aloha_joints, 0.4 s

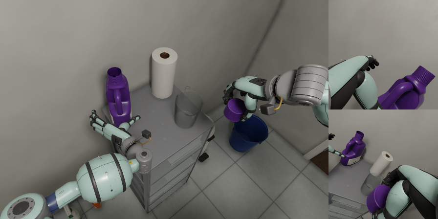R joints 110 16 -74 98 83 -85 51, 492 72 357, 0 0 -100, 83 55 0, 51, tips 16 11 124, 24 78 125, 6 77 125, -10 44 55. L joints 47 75 -66 131 -10 -101 173, 526 451 185, 95 17 -27, 14 -98 -13, 96, tips 15 32 110, 21 -125 110, 4 -127 112, -12 -127 108. Torso joints 419. Camera 102 260 838, 59 2 -81, 13 -99 6
[0.826, 1.309, -1.150, 2.285, -0.182, -1.763, 3.016, 1.00, 0.015, 0.032, 0.110, 0.021, -0.125, 0.110, 0.004, -0.127, 0.112, -0.012, -0.127, 0.108, 1.916, 0.274, -1.294, 1.704, 1.441, -1.477, 0.892, 0.53, 0.016, 0.011, 0.124, 0.024, 0.078, 0.125, 0.006, 0.077, 0.125, -0.010, 0.044, 0.055, 0.419]

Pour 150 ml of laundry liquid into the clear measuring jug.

[0.523, 1.081, -0.845, 2.172, -0.367, -1.859, 3.019, 1.00, 0.014, 0.033, 0.110, 0.021, -0.125, 0.111, 0.004, -0.126, 0.112, -0.012, -0.127, 0.108, 1.914, 0.276, -1.295, 1.705, 1.439, -1.475, 0.892, 0.38, 0.018, 0.024, 0.123, 0.024, 0.072, 0.125, 0.005, 0.070, 0.124, -0.010, 0.044, 0.055, 0.420]
